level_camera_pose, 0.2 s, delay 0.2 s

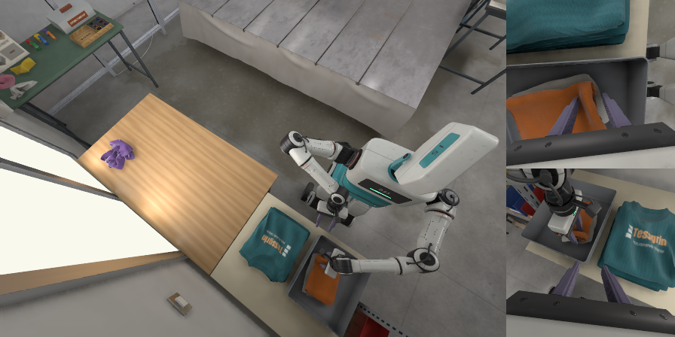R 336 1046 66, -4 90 -44, -93 12 34, 52. L 367 1192 -106, 0 100 0, 51 0 86, 56. Base. Camera 1241, -3 94 35, 100 3 0
R584761266496590456407512534052 L592798223500600500551500586056 B500500500

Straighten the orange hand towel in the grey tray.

L591798222500600500551500586041
